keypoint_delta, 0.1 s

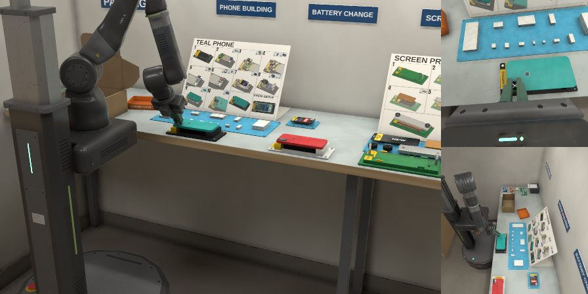R -152 596 1819, 26 80 55, 91 0 -43, 8. Camera 646, 0 36 93, 100 0 0

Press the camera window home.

R500486500462501516534501482
